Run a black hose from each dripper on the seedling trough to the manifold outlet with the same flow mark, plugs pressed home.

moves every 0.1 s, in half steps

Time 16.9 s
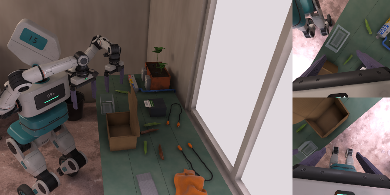C533 R425702545500600500441500419128e362649507 L460716613500600500559500581128e426664679

hold
R500496500 L500496500
R500488500e500488500 L500488500e500488500
R500476500e500474500 L500476500e500476500
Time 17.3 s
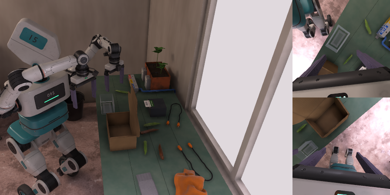C533 R425700545500600500441500419128e362648507 L460714613500600500559500581128e426663679

R500466500e500464500 L500466500e500466500
R500458500e500460500 L500458500e500460500
R500450500e501458503 L500450500e499454497
R500450500e501458503 L500450500e498454496
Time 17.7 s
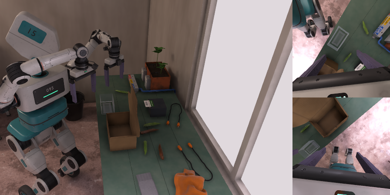C533 R426690545500600500441500419128e362639507 L460704613500600500559500581128e426654678

R500456500e499460502 L500456500e498458499
R500464500e500462500 L500464500e500462500
R500464500e500462500 L500464500e500462500
R500464500e501462498 L500464500e502462501
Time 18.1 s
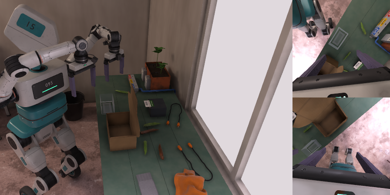C533 R425681545500600500441500419128e362631507 L460695613500600500559500581128e426645678

R500460500e501460498 L500460500e502460501
R500460500e500458500 L500460500e500460500
R500458500e500460500 L500460500e500460500
R500460500e500460500 L500460500e500460500
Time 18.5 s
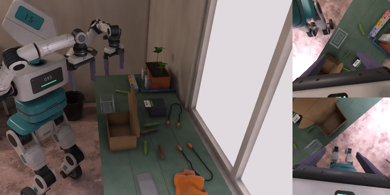C533 R425672545500600500441500419128e362622507 L460686613500600500559500581128e426636678

R500462500e500460500 L500460500e500460500
R500462500e500460500 L500460500e500460500
R500460500e500460500 L500462500e500460500
R500460500e500460500 L500462500e500460500
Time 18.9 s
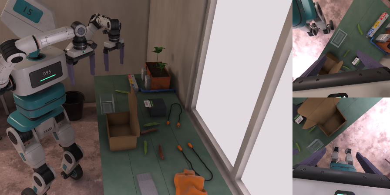C533 R425664545500600500441500419128e362613507 L460677613500600500559500581128e426627678

R500462500e500460500 L500462500e500460500
R500466500e499460497 L500466500e501462503
R500474500e500464496 L500474500e502468504
R500486500e500480496 L500486500e502482504
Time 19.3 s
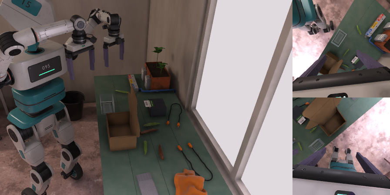C533 R425657545500600500441500419128e362604507 L460670613500600500559500581128e426619679

Re500494500
R500500500
hold
hold
hold
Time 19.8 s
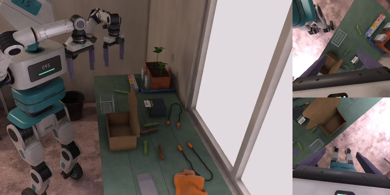C533 R425657545500600500441500419128e362603507 L460670613500600500559500581128e426618679

B502500498
B509500492
B520500482
B530499473
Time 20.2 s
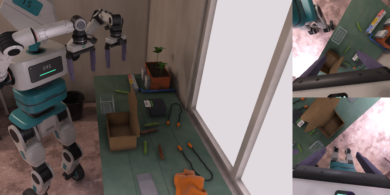C533 R428657539500600500438500421128e363603504 L465670606500600500562500579128e432618674

B539499465
B547498458
R499500497 L501500498 B554498452
B560497447
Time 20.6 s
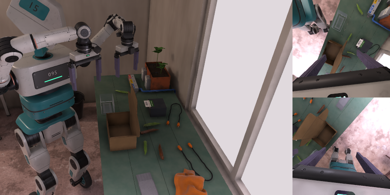C533 R438657513500600500428500430128e368603489 L484670575500600500572500570128e458618649

L500500496 B564497443
B566496441
B566496440
B565496441
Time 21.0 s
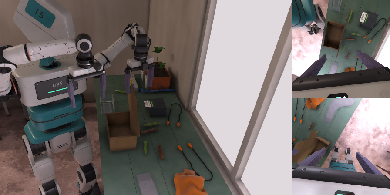C533 R445657477500600500417500445128e372603466 L501670529500600500583500555128e489618608

B562497443
L500500500 B558497447
B553497452
B546498459
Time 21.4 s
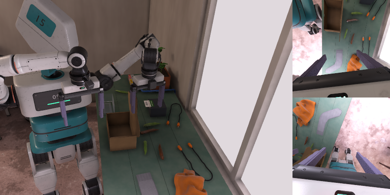C533 R446657446500600500409500458128e372603446 L510671488500600500591500542128e511618566

B538499466
L500498504 B529499474
B519500482
R501498503 L500498504 B509500491
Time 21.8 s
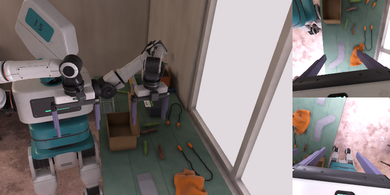C533 R444657431500600501406500465128e370603435 L511670469500600500594500535128e519618543

hold
hold
R499500502 L499500502
hold
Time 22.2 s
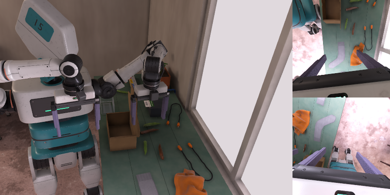C533 R444657432500600500406500465128e371603435 L511670470500600500594500535128e519618543

hold
hold
L518514497500488500460
L540530493502474501460
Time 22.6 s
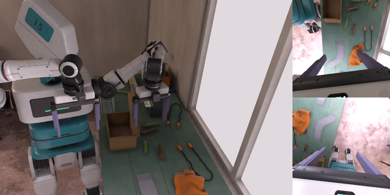C533 R444657432500600500406500465128e371603435 L514672469500600500591500541128e520619543

L560546488502460504460
L575558486503446502500
L586566484502430501460
L592572485503418502460
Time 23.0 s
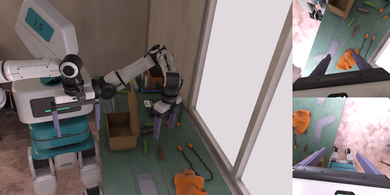C533 R444657432500600500406500465128e371603435 L531686466496600502563501577088e523622540

L595574496503410502460
L592572509503408502460
L584568525503408502475
L577566540503406502500
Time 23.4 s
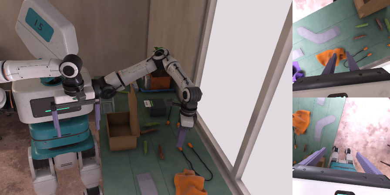C533 R444657432500600500406500465128e371603435 L550702469492600501498498600039e526627537

L569562551504406500500e505520522
L564558560508410498500e500510519
L561556568514412493500e497500508
L560556574522414488500
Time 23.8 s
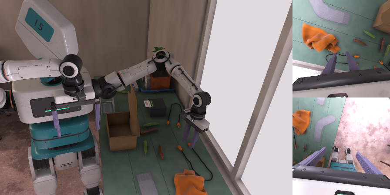C533 R444657432500600500406500465128e371603435 L564715483493600504434492575039e527630540

L555556580525416487500
L550556589527418487500
L545558597527418487500
L537560602525418487500e507510485
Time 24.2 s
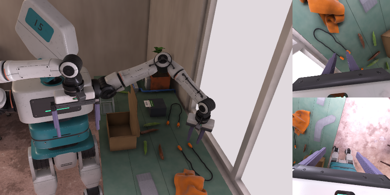C533 R444657432500600500406500465128e371603435 L575728504494598521402490519039e528631537

L530562602522422488500
L522560599522430488500
L515560581518446490500
L512558560513460494500
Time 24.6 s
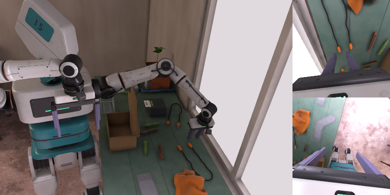C533 R444657432500600500406500465128e371603435 L579741523488595531405498470039e531638536

L506552535508476495500
L502542515504492498500
L500522504
L500508500500500500500
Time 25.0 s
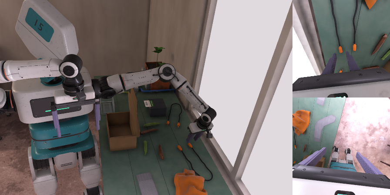C533 R444657432500600500406500465128e371603435 L580749527487594532407500463039e533645536

hold
hold
L500512500
L499524502501498498500
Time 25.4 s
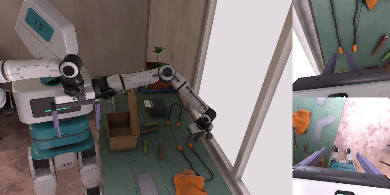C533 R444657432500600500406500465128e371603435 L580750527487594532407500463039e533646536

L500534504503496499500e507526493
L500536504
L500534504502498501500
L501528503
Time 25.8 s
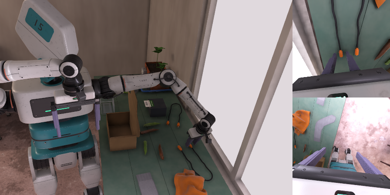C533 R444657432500600500406500465128e371603435 L580758528486593534408500461039e535652535

L501522503
L501516503
hold
L500502500
L500502500500500500460
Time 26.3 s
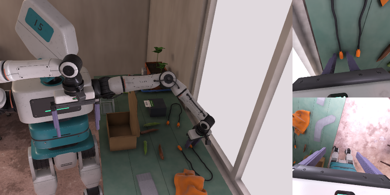C533 R444657432500600500406500465128e371603435 L580760528486593534408500461039e535654535

hold
hold
hold
hold
hold
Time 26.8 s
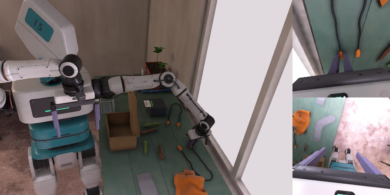C533 R444657432500600500406500465128e371603435 L580760528486593533408500461014e535654535

hold
hold
L501478498498500499500e498480503
L500454496497500498500e492456509
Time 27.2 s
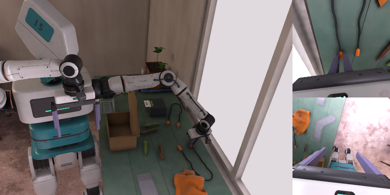C533 R445657432500600500406500465128e371603435 L580757528487594532408500461014e535653535

L499438490492500495500e487436513
L500432488487500494500e480428516
L501424484481498493500e473420516
L501408477474498488500
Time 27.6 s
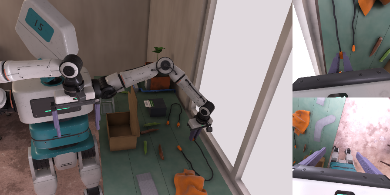C533 R445657432500600500406500465128e371603435 L580741524492598521408501460014e530637538

L502388468467498484500
L503380462462496481500
L504380457460496481500
L505380456458498480500
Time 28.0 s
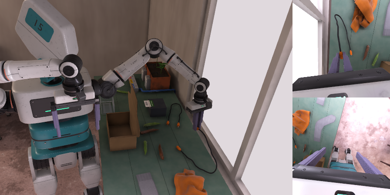C533 R444657432500600500406500465128e371604435 L581715516507599492409503458014e516619550

L504378453455498478500
L504378453455498478500e438508593
L504376453455498478500e449538595
L505376451454498480500e457548582
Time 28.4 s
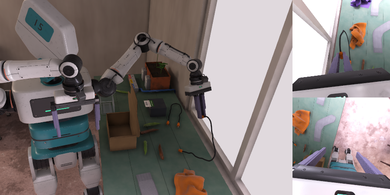C533 R444657432500600500406500465128e371603435 L582688506524588459411504455014e502619569

L505374451455498478500e464546565
L504372453456496479500e472538548
L501372453458498480500e485544538
L503376454462498481500e494536525
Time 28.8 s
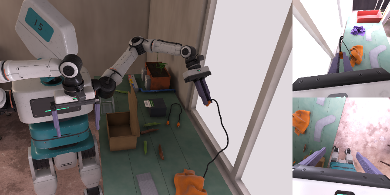C533 R444657432500600500406500465128e371603435 L582659495538566435412502452014e496628581

L504382457467498484500
L500398462473498487500
L500416469480500490500
L500436478487500494500
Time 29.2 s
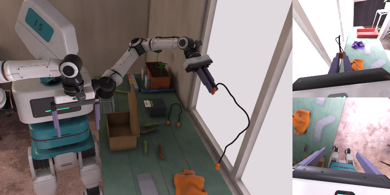C533 R444657432500600500406500465128e371603435 L582638488543550425413501451014e496630582

L500456486
L500478493
L499494497
hold
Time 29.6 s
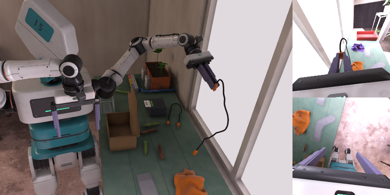C533 R444657432500600500406500465128e371603435 L582634486544549424413501450014e497628580

hold
hold
hold
hold
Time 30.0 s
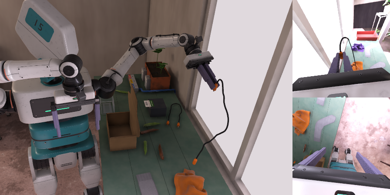C533 R444657432500600500406500465128e371603435 L582634486544549424413501451014e497628580

hold
hold
hold
hold
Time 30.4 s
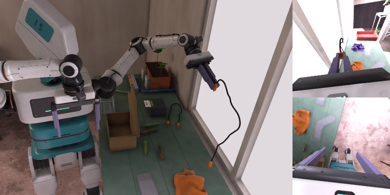C533 R444657432500600500406500465128e371603435 L582634486544549424413501451014e497628580

hold
hold
hold
hold
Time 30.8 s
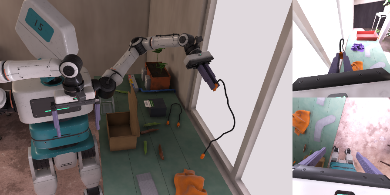C533 R444657432500600500406500465128e371603435 L582634486544549424413501451014e497628580

hold
hold
hold
hold
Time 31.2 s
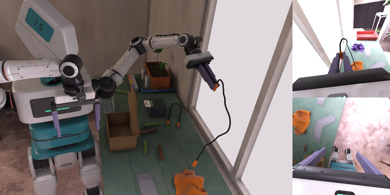C533 R444657432500600500406500465128e371603435 L582634486544549424413501451014e497628580

hold
hold
hold
hold
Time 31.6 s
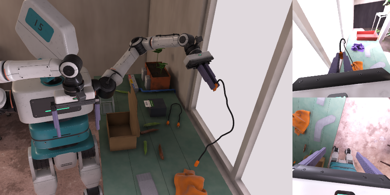C533 R444657432500600500406500465128e371603435 L582634486544549424413501451014e497628580

hold
hold
hold
hold
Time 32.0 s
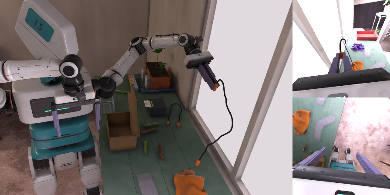C533 R444657432500600500406500465128e371603435 L582634486544549424413501451014e497628580

hold
hold
hold
hold
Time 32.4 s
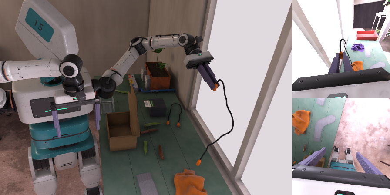C533 R444657432500600500406500465128e371603435 L582634486544549424413501451014e497628580

hold
hold
hold
hold
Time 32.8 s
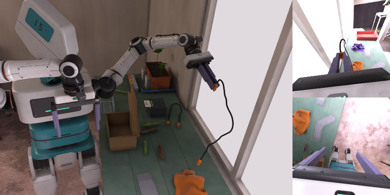C533 R444657432500600500406500465128e371603435 L582634486544549424413501451014e497628580

hold
hold
hold
hold
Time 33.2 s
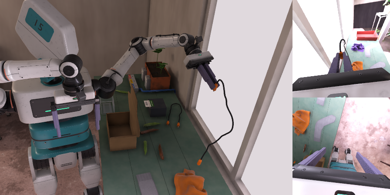C533 R444657432500600500406500465128e371603435 L582634486544549424413501451014e497628580

B495500501
B483500504
B468500508
B455500511
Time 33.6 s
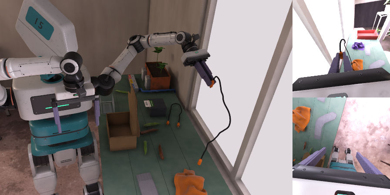C533 R443657441500600501407500464128e369603441 L579635498545549425414501449014e494628588

B447499513
B444499513
B447499513
B454500511
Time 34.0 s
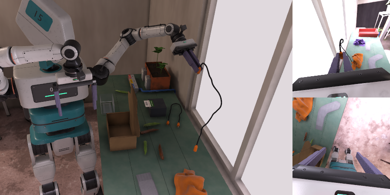C533 R436657466500600500408500460128e363603463 L571634528548549427416501446014e482628614

B466500508
B481500505
B495500504
B503500509
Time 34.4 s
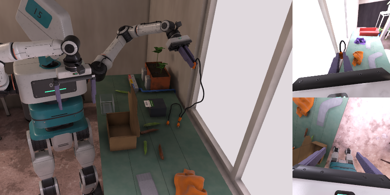C533 R435657474500600500409500458128e361603472 L568634538549549428417501444014e476628625

B504500519
L501500503 B503500530
B503500541
R501500503 L500500504 B504500550
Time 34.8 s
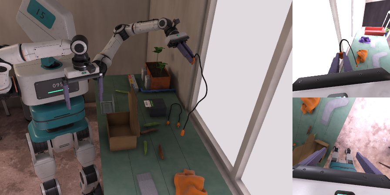C533 R443657478500600500414500449128e368603468 L569634556556549433423501436014e470628631

B505500558
R502500501 B505500564
L501498503 B505501570
B506501574
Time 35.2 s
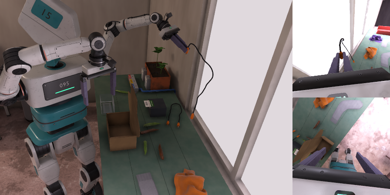C533 R458657490500600500426500433128e386603465 L565634592569549446438501422014e454628645

L499500502 B507500576
B507500577
B507501577
B506501575
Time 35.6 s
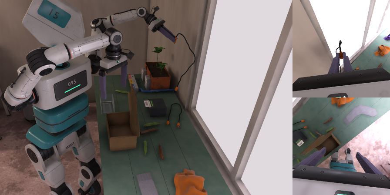C533 R472657507500600500444500417128e407603466 L552634631580549464458501409014e431628657

B506500572
R500500500 B506500567
B505500560
B505500552
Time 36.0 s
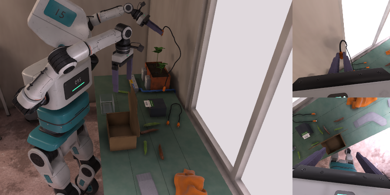C533 R480657523500600500462500408128e426603471 L533634661585549480477501403014e409629662

B504500543
R499500497 L501498498 B503500534
L502498497 B502500524
B501500513
